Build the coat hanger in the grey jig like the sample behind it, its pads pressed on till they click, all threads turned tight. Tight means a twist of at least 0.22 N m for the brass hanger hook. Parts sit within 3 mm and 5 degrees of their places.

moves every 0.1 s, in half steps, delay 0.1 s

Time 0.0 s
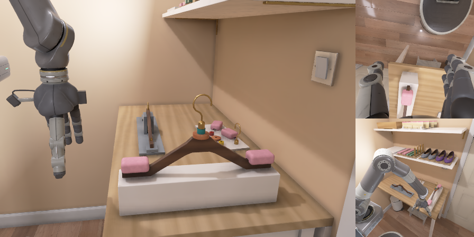C519 R429577407500600500474500597152t500408676i530590678m500590678r470590678e375428428

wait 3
R500498500e495504505
Re490508506
Re488510507
Re487510509
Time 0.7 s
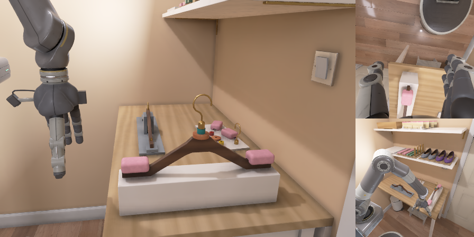C519 R429577407500600500474500597152t500408676i530590678m500590678r470590678e373430430

Re485514510
Re483516510
Re480518511
Re480520513
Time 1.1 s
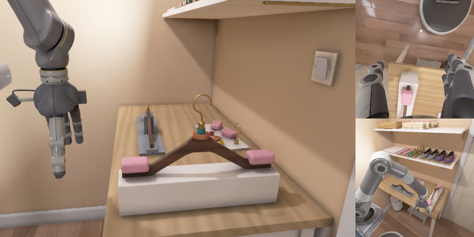C519 R429577407500600500474500597152t500408676i530590678m500590678r470590678e370433432

Re479522515
Re479524515
Re479524515
Re479524515
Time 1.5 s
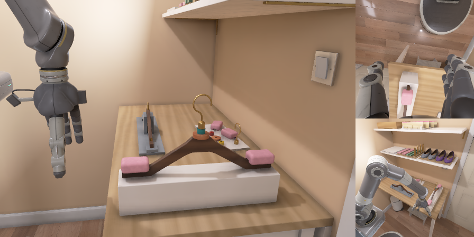C519 R429577407500600500474500597152t500408676i530590678m500590678r470590678e365438435

Re481526516
Re481528516
Re481528516
Re481528516
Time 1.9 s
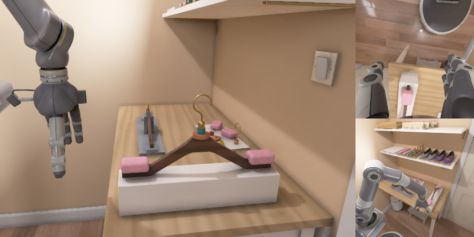C519 R429577407500600500474500597152t500408676i530590678m500590678r470590678e361444439

Re482530514
Re482530514
Re484530514
Re486530515
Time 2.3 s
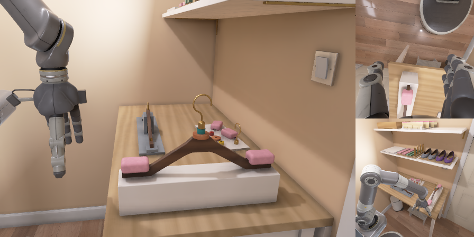C519 R429577407500600500474500597152t500408676i530590678m500590678r470590678e356451442

Re486532515
Re486530513
Re489524509
R500502500e492520506
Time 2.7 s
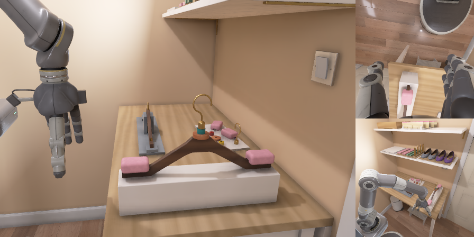C519 R429577407500600500474500597152t500408676i530590678m500590678r470590678e353457445

Re495516505
hold
Re498508501
hold
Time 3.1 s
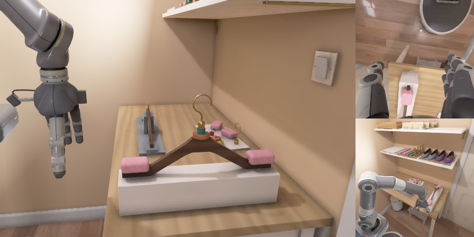C519 R429577407500600500474500597152t500408676i530590678m500590678r470590678e352459446

hold
hold
hold
B501500500
B508500500
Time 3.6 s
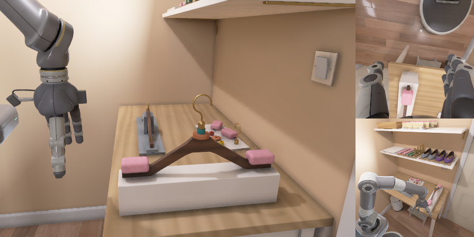C519 R429577407500600500474500597152t500408676i530590678m500590678r470590678e352460446

B520500500
B534500500
B546500500
B554500500
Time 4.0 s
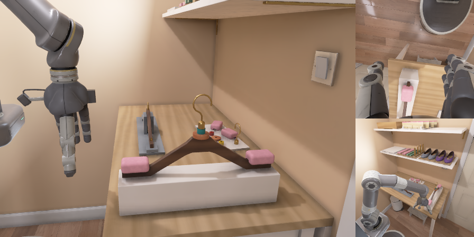C519 R439577409500600500474500597152t500408676i530590678m500590678r470590678e365460449

B558500500
B558500501
B554500501
B547500500
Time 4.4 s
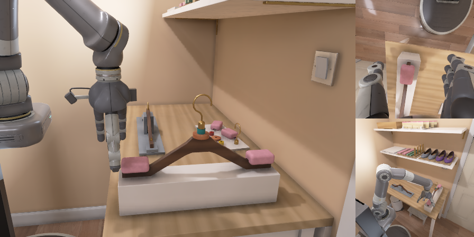C519 R464577416500600500474500597152t500408676i530590678m500590678r470590678e390460456

B538500500
B525500500
B510500500
hold
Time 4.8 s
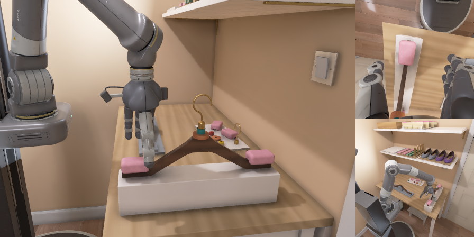C519 R478577420500600500474500597152t500408676i530590678m500590678r470590678e401460459

hold
hold
hold
hold
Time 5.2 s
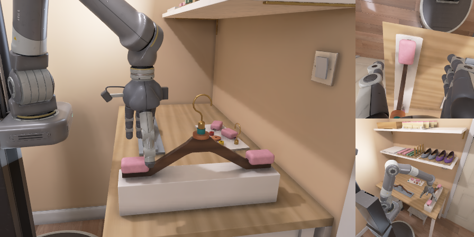C519 R478577420500600500474500597152t500408676i530590678m500590678r470590678e401460459

R501476513t500503500i500497500m500497500r500497500
R504456532500504500500t500511500i500489500m500489500r500489500
R506464568500510500500t500511500i500489500m500489500r500489500
R510486600500518500500t500510499i500489499m500489499r500489499
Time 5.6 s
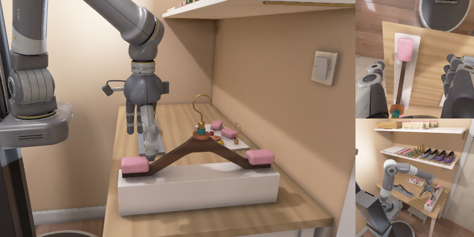C519 R478571425500600500476500597145t500414677i530583679m500583679r470583679e398458464

R512506617500526500500t500508499i500490499m500490499r500490499
R511520621500530500500t500507500i500489500m500489500r500489500
R511530621502534501500t500506500i500488500m500488500r500488500
R512534617502536501500t500507500i500488500m500488500r500488500
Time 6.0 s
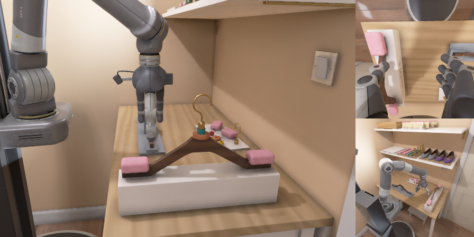C519 R480574451500600499497501600123t500424676i530570678m500570678r470570678e396457471

R514538616500538500500t500507500i500488500m500488500r500488500
R520538617500542500500t500508499i500488500m500488500r500488500
R529538614502542499500t500509499i500488500m500488500r500488500
R539536610502542499500t500510499i500488500m500488500r500488500
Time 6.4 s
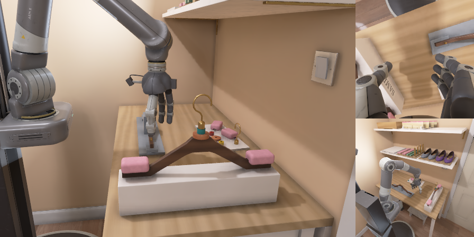C519 R484582477500600499527501596100t500432676i530555678m500555678r470555678e404458473

R550534605502544499500t500510500i500488500m500488500r500488500
R563532602502544499500t500511500i500488500m500488500r500488500
R574528595501542498500t500511500i500490500m500490500r500490500
R584524587501542498500t500511500i500495500m500495500r500495500
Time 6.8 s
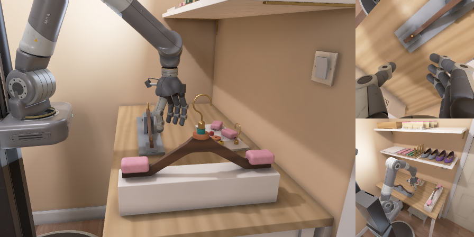C519 R496589500499600500557501582075t500443676i530542678m500542678r470542678e421465478

R595522578502540499500t500512500i500496500m500496500r500496500
R604518566502538499500t500512500i500498500m500498500r500498500e586560527
R610514555501534498500t500502500i500499500m500499500r500499500e583566529
R613512549501530498500t500509499i500494499m500494499r500494499
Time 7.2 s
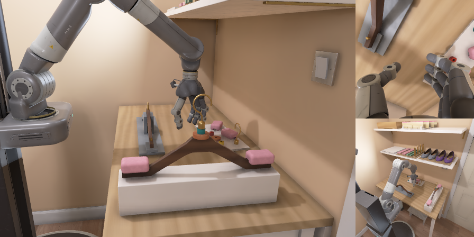C519 R517594517499600500579501562058t500455676i530537678m500537678r470537678e441479485

R612512547501524498500t500503500i500499500m500499500r500499500
R607512541501520496500t500505500
R596510536501512496500t500508499i500498500m500498500r500498500
R585508529t500502500i500502500m500502500r500502500
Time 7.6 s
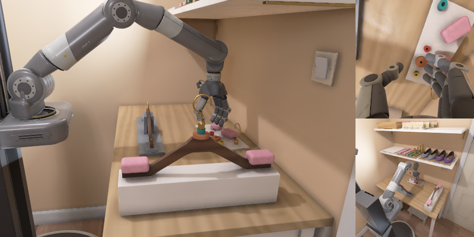C519 R541597527499600500588501547052t500459676i530535678m500535678r470535678e456498494

R576510527
R565514522
R553516519
R532510511
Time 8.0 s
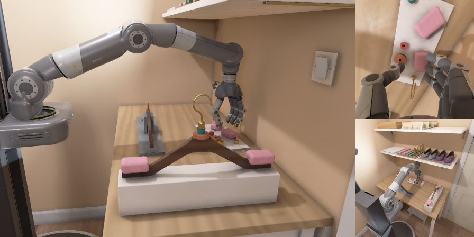C519 R556599534499600500588501547051t500462675i530536678m500536678r470536678e465518502

hold
R501498498
hold
R500504500
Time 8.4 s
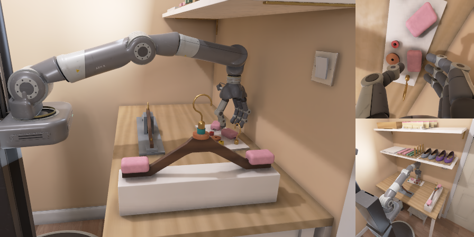C519 R558600534500600500588500547052t500462675i530537678m500537678r470537678e466520502

R500516500500498500500
R500528500500496500500
R500536500
R500534500500498500500
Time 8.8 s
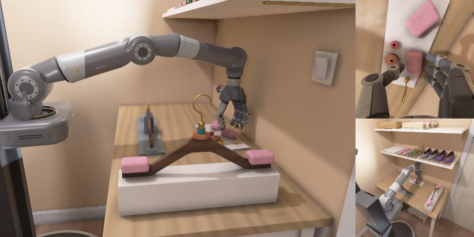C519 R559605535500600500587500548052t500462675i530537678m500537678r470537678e466522502

R499528498
R499522498
R500512500
hold
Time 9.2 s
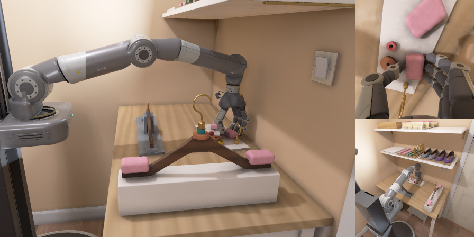C519 R558610534500600500587500549052t500462675i530537678m500537678r470537678e467523502

hold
hold
R500500500t500504500i500495500m500495500r500495500
R500502500
Rt500504500
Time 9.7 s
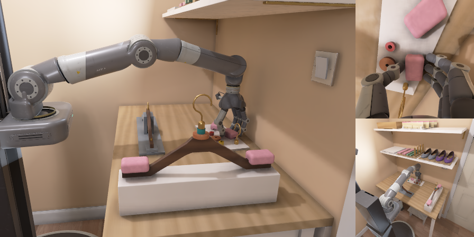C519 R558611534500600500587500549047t500464675i530534678m500534678r470534678e467524502

Rt500504500i500495500m500495500r500495500
Rt500500501i500500501m500500501r500500501
R500496500t500515496i500493498m500493498r500493498
R500472500t500531488i500485495m500485495r500485495
R495446503t500541481i500478492m500478492r500478492
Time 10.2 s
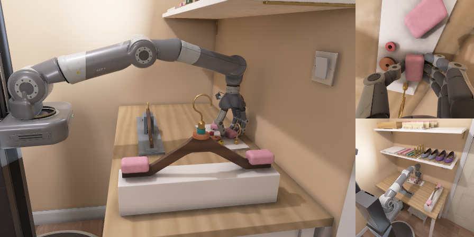C519 R558609534500600500587500549040t500467675i530531678m500531678r470531678e466523502

R469444516500502500500t500539482i500479493m500479493r500479493
R439456533500504500500t500539482i500477493m500477493r500477493
R417468546500506500500
R400480554500510500500
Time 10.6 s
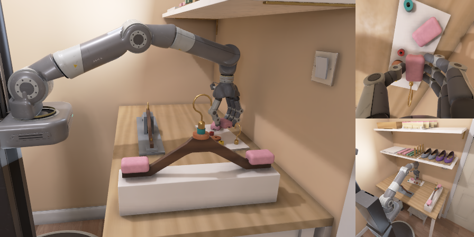C519 R547599541500600500589499546039t500468675i530530678m500530678r470530678e459505502

R393490558500510500500
R390494561500512500500e444428508
R386494562500512500500
R386496560500514500500
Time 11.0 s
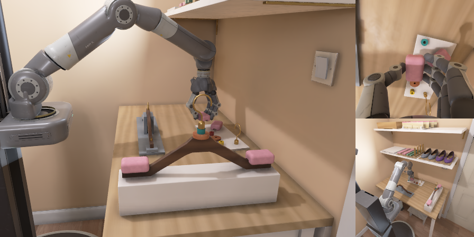C519 R523597554502600500592498538039t500468675i530530678m500530678r470530678e446488504

R388498563502514501500
R388498561502514501500
R388498561500514500500
R388500563500512500500
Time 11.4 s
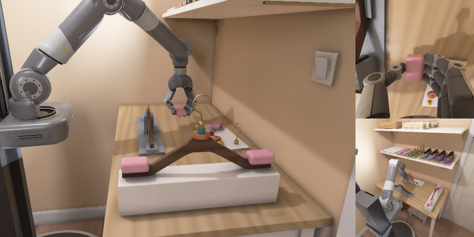C519 R501597566503600501596497529039t500468675i530530678m500530678r470530678e436480508

R388500563500512500500
R388500561500512500500
R396502557500510500500
R405506551500508500500
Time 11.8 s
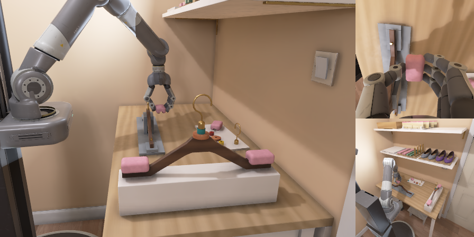C519 R473597581504600501598496519039t500468675i530530678m500530678r470530678e422473515

R424508542
R446510531501502502500
R468512518
R486512505
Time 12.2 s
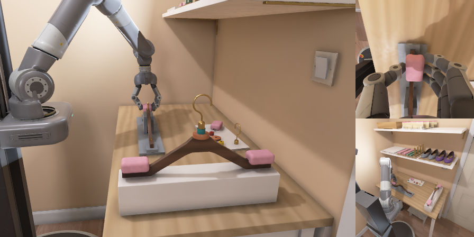C519 R460599588503600501599497516039t500468675i530530678m500530678r470530678e418472519

R496508501500500500500
R500504500
hold
hold
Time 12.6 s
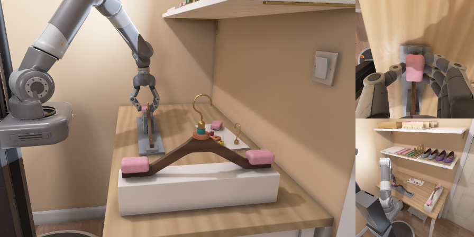C519 R460600588503600501599497516039t500468675i530530678m500530678r470530678e418472519

hold
R502506499
R503512497
R503516497
R501516498
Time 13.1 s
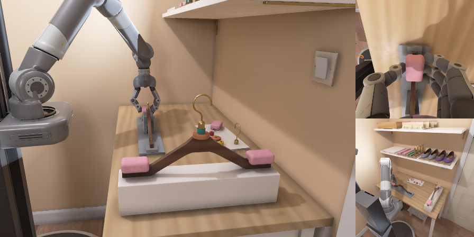C519 R460603588503600501599497516039t500468675i530530678m500530678r470530678e419473520

R500510500
hold
R500500500
hold
R500502500
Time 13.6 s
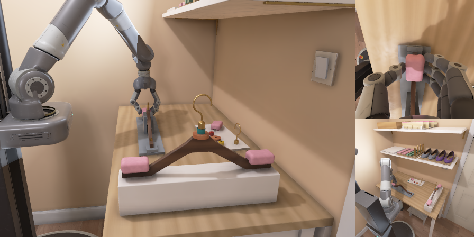C519 R460604588503600501599497516039t500468675i530530678m500530678r470530678e419474520

R500510500
R500518500
R500522500
R500524500
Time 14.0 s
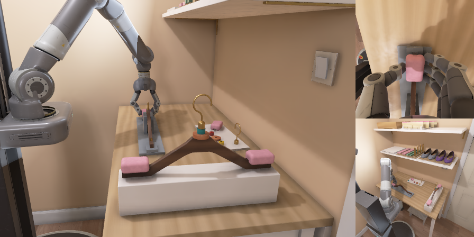C519 R460606588503600501599496516039t500468674i530531677m500531677r470531677e420475521

R500528500
R500532500
hold
R502530501
R502516501
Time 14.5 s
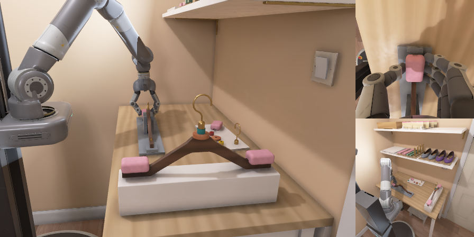C519 R460606588504600501599496516039t500469674i530531677m500531677r470531677e420475522

R501504498
R500502500
R500502500
hold
